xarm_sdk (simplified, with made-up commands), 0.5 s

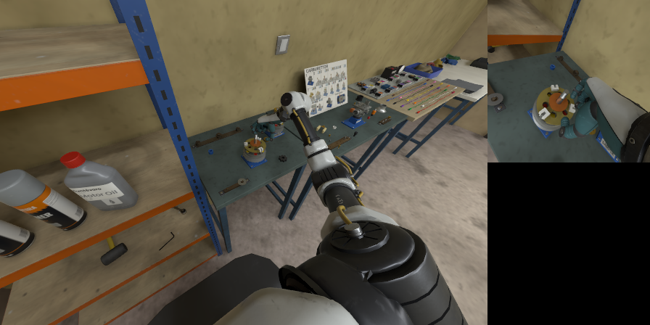R 539 -432 132, -3 21 -98, 90 44 7, 27, tips 15 17 110, 16 76 110, 6 43 74, -10 40 65, -21 39 59. Base. Head -31 46. Camera 75 -47 611, 57 -36 -73, -52 -85 1
arm.set_servo_cartesian([538.7, -431.9, 132.3, 176.1, -11.4, 116.8])
arm.set_gripper_position(242)
arm.move_thumb(15.2, 17.4, 110.3)
arm.move_index(15.7, 76.2, 110.4)
arm.move_middle(6.2, 43.3, 73.7)
arm.move_ring(-10.2, 39.9, 65.2)
arm.move_little(-21.4, 39.0, 59.3)
base.move(0.0, 0.0, 0.0)
head.move(-31.4, 45.7)

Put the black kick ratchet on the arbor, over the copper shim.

arm.set_servo_cartesian([486.8, -525.2, 68.7, 178.4, -17.7, 92.9])
arm.set_gripper_position(268)
arm.move_thumb(15.8, 15.6, 107.2)
arm.move_index(15.5, 78.4, 107.7)
arm.move_middle(6.3, 43.5, 74.1)
arm.move_ring(-10.1, 40.1, 65.3)
arm.move_little(-21.0, 39.1, 59.0)
base.move(-0.1, 0.1, 0.0)
